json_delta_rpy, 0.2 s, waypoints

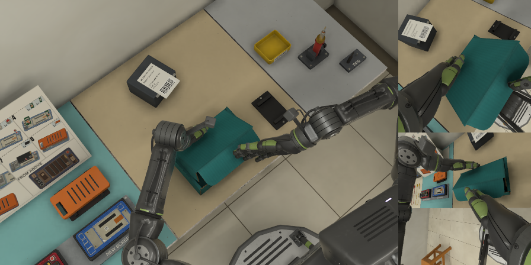R 329 -9 213, -32 89 -33, 78 5 -62, 30, tips 55 104 74, 27 143 97, 4 153 102, -18 145 97, -40 122 85. L 486 44 106, -56 -5 -82, -75 44 49, 30, tips 55 -104 74, 27 -144 96, 4 -153 102, -17 -142 101, -40 -122 85. Base. Camera 158 295 1360, 29 -21 -93, -63 -78 -2

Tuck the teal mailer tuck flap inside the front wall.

{"right": {"position": {"x": 9.3, "y": 0.3, "z": -19.4}, "rotation": {"roll": -0.4, "pitch": 0.1, "yaw": 0.0}, "thumb": {"thumb_x": 0.0, "thumb_y": -0.1, "thumb_z": 0.1}, "middle": {"middle_x": -0.2, "middle_y": 0.2, "middle_z": -0.3}, "ring": {"ring_x": -0.4, "ring_y": -0.2, "ring_z": -0.3}, "little": {"little_x": 0.0, "little_y": 0.1, "little_z": -0.1}}, "left": {"position": {"x": -3.7, "y": 1.8, "z": -6.0}, "rotation": {"roll": -1.1, "pitch": -3.7, "yaw": -0.2}, "index": {"index_x": 0.0, "index_y": 0.1, "index_z": 0.1}, "middle": {"middle_x": 0.2, "middle_y": 0.5, "middle_z": -0.2}, "ring": {"ring_x": -1.0, "ring_y": -3.2, "ring_z": -4.3}, "little": {"little_x": 0.6, "little_y": 0.7, "little_z": 0.7}}, "base": {"forward": 0.1, "left": 0.0, "turn_left": 0.0}}
